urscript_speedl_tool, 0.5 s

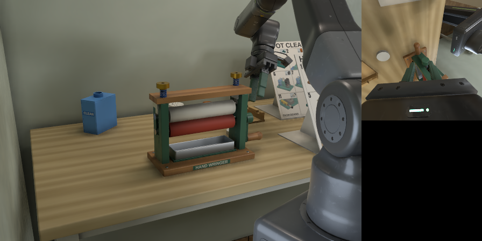R 224 262 1022, -20 78 -59, 35 -50 -79, 36. Base. Camera 1230, 0 32 95, 100 0 0

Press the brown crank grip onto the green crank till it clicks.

halt
